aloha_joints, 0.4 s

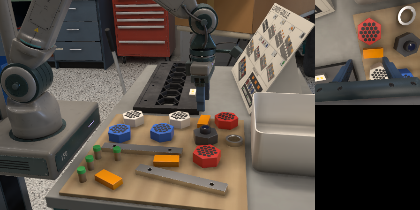R joints -3 24 5 103 -2 52 13, 553 59 902, 1 0 -100, -8 -100 0, 70. Torso joints 426. Camera 625 -800 1276, -21 89 -41, 98 21 -5
[-0.053, 0.426, 0.084, 1.794, -0.042, 0.909, 0.230, 0.63, 0.426]

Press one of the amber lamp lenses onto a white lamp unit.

[-0.032, 0.462, 0.070, 1.789, -0.046, 0.895, 0.212, 0.63, 0.426]
